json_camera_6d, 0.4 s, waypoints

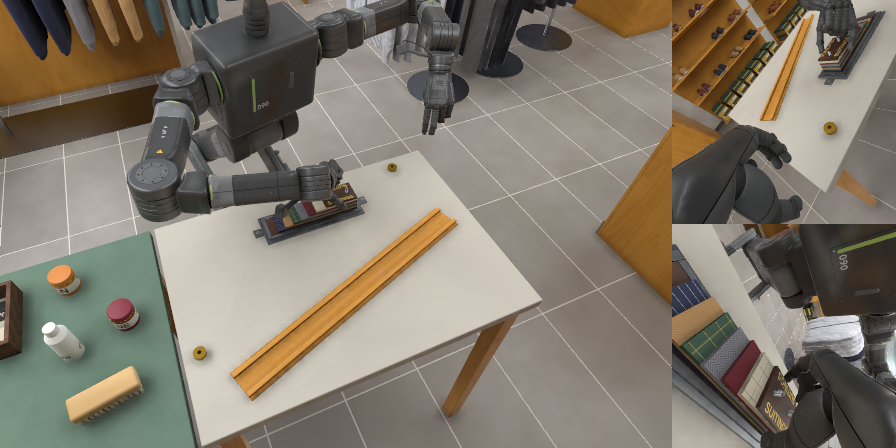R 1 -74 1132, 50 38 78, -38 -71 59, 46, tips 15 5 124, 15 88 126, 6 45 69, -10 41 60, -22 40 55. L 251 -274 1240, 1 65 76, 9 -76 65, 41, tips 15 -18 124, 24 -75 125, 6 -75 125, -10 -40 66, -21 -39 60. Base. Camera 872, 0 -65 -76
{"right": {"position": [0.001, -0.074, 1.132], "rotation": [-0.779, 0.590, 0.209, -0.381, -0.712, 0.590], "gripper": 0.046, "thumb": [0.015, 0.005, 0.124], "index": [0.015, 0.088, 0.126], "middle": [0.006, 0.045, 0.069], "ring": [-0.010, 0.041, 0.060], "little": [-0.022, 0.040, 0.055]}, "left": {"position": [0.251, -0.274, 1.240], "rotation": [-0.996, -0.064, 0.063, 0.089, -0.758, 0.646], "gripper": 0.041, "thumb": [0.015, -0.018, 0.124], "index": [0.024, -0.075, 0.125], "middle": [0.006, -0.075, 0.125], "ring": [-0.010, -0.040, 0.066], "little": [-0.021, -0.039, 0.060]}, "base": [0.000, 0.000, 0.000]}

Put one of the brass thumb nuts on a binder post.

{"right": {"position": [0.001, -0.082, 1.123], "rotation": [-0.780, 0.587, 0.218, -0.381, -0.721, 0.579], "gripper": 0.045, "thumb": [0.015, 0.006, 0.124], "index": [0.015, 0.088, 0.126], "middle": [0.006, 0.045, 0.073], "ring": [-0.010, 0.040, 0.066], "little": [-0.021, 0.039, 0.059]}, "left": {"position": [0.251, -0.274, 1.241], "rotation": [-0.996, -0.056, 0.064, 0.084, -0.763, 0.641], "gripper": 0.042, "thumb": [0.015, -0.018, 0.124], "index": [0.023, -0.075, 0.125], "middle": [0.006, -0.075, 0.125], "ring": [-0.010, -0.040, 0.066], "little": [-0.021, -0.039, 0.059]}, "base": [-0.001, 0.000, 0.000]}
